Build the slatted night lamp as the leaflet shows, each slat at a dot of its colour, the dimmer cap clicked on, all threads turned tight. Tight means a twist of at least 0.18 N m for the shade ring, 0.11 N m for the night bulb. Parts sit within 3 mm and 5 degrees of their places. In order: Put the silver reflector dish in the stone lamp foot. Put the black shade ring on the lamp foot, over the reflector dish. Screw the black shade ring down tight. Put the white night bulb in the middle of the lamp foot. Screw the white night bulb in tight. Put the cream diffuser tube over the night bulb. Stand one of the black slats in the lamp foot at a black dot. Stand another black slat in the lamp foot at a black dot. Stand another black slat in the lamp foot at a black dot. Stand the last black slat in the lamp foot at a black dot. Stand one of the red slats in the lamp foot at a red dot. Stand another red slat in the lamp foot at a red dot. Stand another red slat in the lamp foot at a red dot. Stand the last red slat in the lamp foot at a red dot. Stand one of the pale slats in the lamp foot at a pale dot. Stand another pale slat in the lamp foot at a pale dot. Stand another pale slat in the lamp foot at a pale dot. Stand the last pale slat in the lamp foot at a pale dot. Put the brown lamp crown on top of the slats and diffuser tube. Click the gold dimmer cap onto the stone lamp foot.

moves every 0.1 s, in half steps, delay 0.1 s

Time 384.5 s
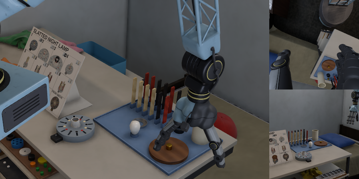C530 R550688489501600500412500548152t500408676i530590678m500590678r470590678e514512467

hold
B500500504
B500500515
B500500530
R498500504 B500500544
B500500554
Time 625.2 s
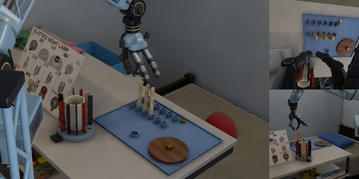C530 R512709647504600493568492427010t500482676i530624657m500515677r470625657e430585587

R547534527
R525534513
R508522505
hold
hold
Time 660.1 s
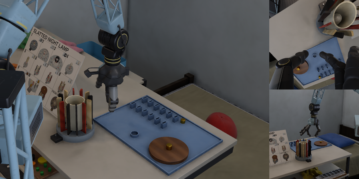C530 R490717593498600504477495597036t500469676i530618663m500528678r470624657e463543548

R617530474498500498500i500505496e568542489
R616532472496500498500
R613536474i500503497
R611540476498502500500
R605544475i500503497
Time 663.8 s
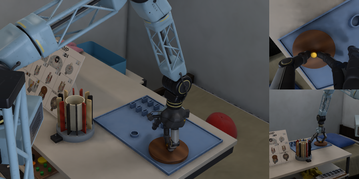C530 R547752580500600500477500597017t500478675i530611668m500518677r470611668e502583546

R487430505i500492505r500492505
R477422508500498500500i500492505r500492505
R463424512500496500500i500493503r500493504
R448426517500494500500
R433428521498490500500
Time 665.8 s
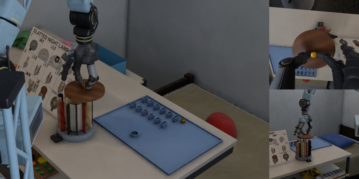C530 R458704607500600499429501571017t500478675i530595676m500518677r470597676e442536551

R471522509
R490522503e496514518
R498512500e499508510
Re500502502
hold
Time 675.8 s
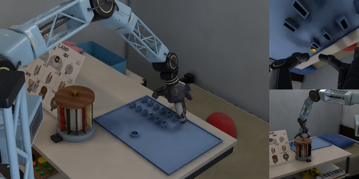C530 R567754632539592498511498599026t500474658i530625657m500523661r470623659e470615581

R500510500500500498500
R498510500
R498512500
R500512500
R500508498
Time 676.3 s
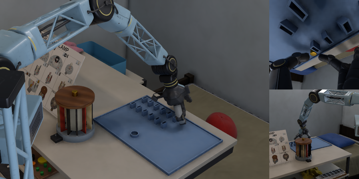C530 R567758633539592498511497599026t500474658i530625657m500523661r470623659e470618582

hold
hold
R500500500m500499500r500502498
Rt500504500m500496500
Rt500505500m500494500
hold
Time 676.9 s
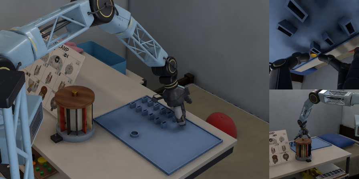C530 R567759632539592498511497599023t500476658i530625657m500521661r470622659e470619582

Rt500504500m500494500
Rt500503500m500494500
Rt500499499m500499499
Rt500500498i500498502m500497497r500502498
Rt500502497i500493506m500495496r500498501
Rm500496498r500495504
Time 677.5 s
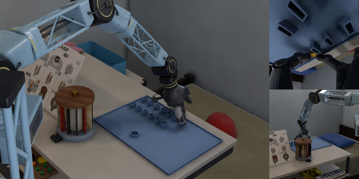C530 R567759632539592498511497599015t500478658i530625657m500516660r470622660e470619582

Rt500504499i500492506m500495498r500494505
R500488500i500492506r500496503
R500468500t500502499i500492506m500497499
R496442500t500502499i500492505r500501499
R492422499r500501499
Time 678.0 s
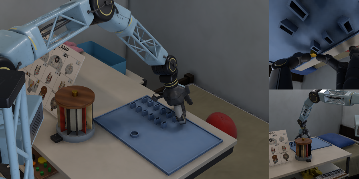C530 R567756632539592498511497599014t500478658i530613666m500516660r470613667e470617581

R484410496i500498501
R475406491500498500500
R463408488500496500500i500502499r500499501
R451414485500496500500
R444426480498494502500i500498501m500496498r500497502
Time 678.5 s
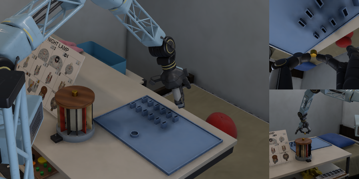C530 R562733631540592500509496600015t500478658i530609668m500516660r470614666e464594580

R436436479498492502500t500503499i500495503m500495498r500499501
R430446476498490500500i500493504r500498501
R420454473498490500500t500504498i500493504m500494497r500496502
R411460470498488502500i500492504r500496502
R405466468500484502500i500493504r500493504
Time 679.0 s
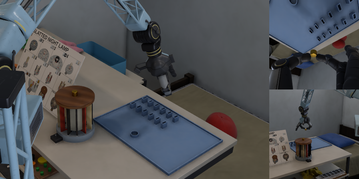C530 R544717625540592503501497600014t500478658i530604672m500516660r470610669e451571576

R397472465500482502500i500494503r500492505
R387478462498480500500i500497502m500495498r500492504
R381482461498476500500m500494498
R380484459498476502500i500499500r500497501
R380486457498476502500r500496502
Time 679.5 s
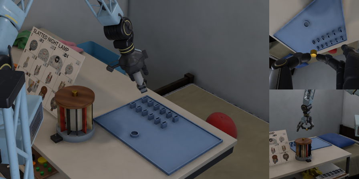C530 R515710615539592510482497598014t500479658i530597676m500516660r470600674e434553569

R380486459498474502500i500499500m500494497r500496502
R377486461498474500500
R378486459500474500500
R380488459500476502500
R382488459498476502500
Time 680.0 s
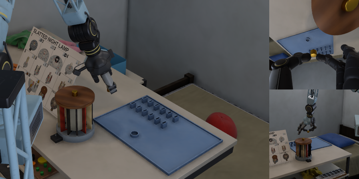C530 R483706605535592519459497591014t500478658i530595676m500516661r470596676e415540561

R385492462498478502500
R389500464500480500500
R401510465500482500500i500501500
R411516470498484500500m500495497r500501499e445502488
R418526473498486502500t500502499i500506497m500497498r500506497e450512499
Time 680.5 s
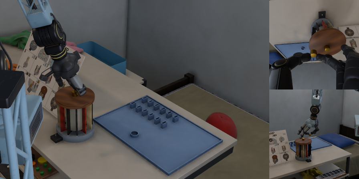C530 R453705594531592525442497581014t500478658i530596676m500516661r470596676e395535553

R422538474500488502500i500509496r500510495e443524510
R432546477500490500500i500510495r500511495e448534521
R445548486500494500500i500508495r500508495e457540528
R465556492500494502500
R476566499i500504498r500503498
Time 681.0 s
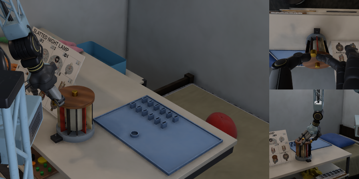C530 R433715588528592528434497575014t500478658i530606671m500516660r470607671e380542557

R487578507500496500500
R495588513500496500500
R504592515i500500499m500496498
R512594517t500503499i500501499r500499501
R515580514i500499500m500495498r500497502
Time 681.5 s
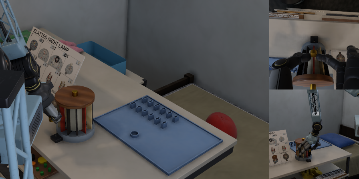C530 R430736591527592529432497573014t500478658i530610669m500516660r470610668e376563572

R511560511t500504498i500494503m500494497r500495503
R507534507i500493504r500495503
Ri500492505r500494503
Rt500503499i500494503m500495498
Rt500502499i500499500m500496499r500499500
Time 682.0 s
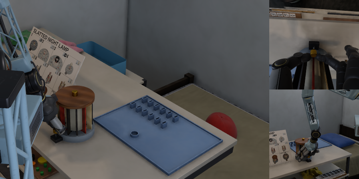C530 R433750593527592529432497573014t500479658i530604672m500516660r470604672e378577580

Ri500504497r500504498
R500504500i500508496r500506497
R500508500m500497498r500506497
R500510500i500505498r500504498
R500510502
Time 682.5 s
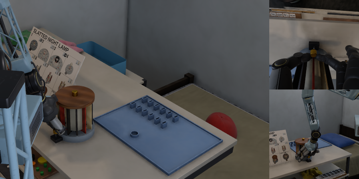C530 R433751593527592529432497573014t500478658i530608669m500516661r470607670e378578581

R500512502
R500510502i500501499r500502498
R500508500
R500508500
R500508500r500499500
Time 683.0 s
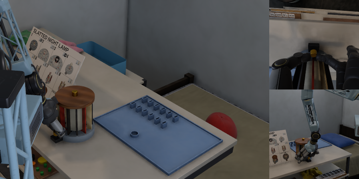C530 R432754594527592529432497573014t500478658i530610668m500516661r470610668e378581582

R500508500
R500508500
R500508500
R500508500
hold
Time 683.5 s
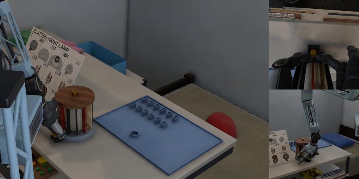C530 R432756594527592529432497573014t500478658i530611668m500516661r470609668e378583583

R500500500
Rt500503499i500498501m500496498r500500501
hold
Ri500497501r500498501
hold
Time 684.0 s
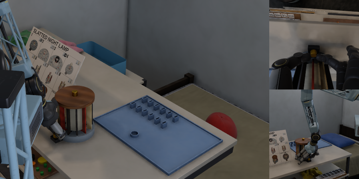C530 R432756594527592529432497573014t500479658i530608669m500516660r470609669e378583583

hold
Ri500501500m500495498r500501499
Rt500505497i500500501m500492496r500500501
R500504500t500507496i500496503m500489494r500496503
R500510500i500492505r500493504
R500512500t500508496m500487494r500493504
R500516500t500509496i500493503m500485493r500494503
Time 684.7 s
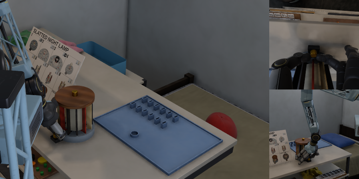C530 R432757594527592529432497573015t500479657i530603672m500516659r470603672e377584583

R500518500t500511495i500495502m500483491r500493503
R500520500t500512495i500495502m500480490
Rt500514494i500497502m500478489r500496502
R500516500t500515493m500476487r500498501
R500508500i500498501
